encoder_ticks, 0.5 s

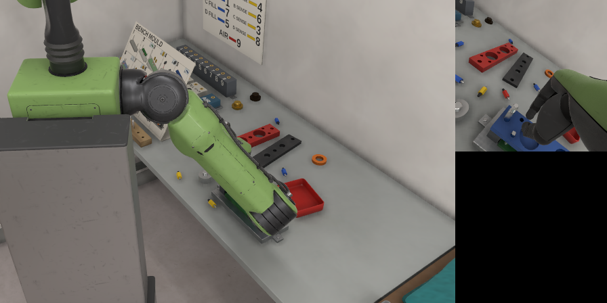R joints -25 41 132 -84 77, 350 -346 134, 10 3 -99, 64 -76 4, 0, tips 16 37 123, 17 58 123, 6 43 72, -10 40 64. Torso joints 805. Base. Camera -831 -205 1085, 79 -8 -60, -9 -100 2
1769,2512,3553,1090,2924,0,16,37,123,17,58,123,6,43,72,-10,40,64,805,0,0,2048

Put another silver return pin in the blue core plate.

1821,2502,3581,964,2858,9,15,29,125,15,64,126,6,43,74,-10,41,66,805,0,0,2048
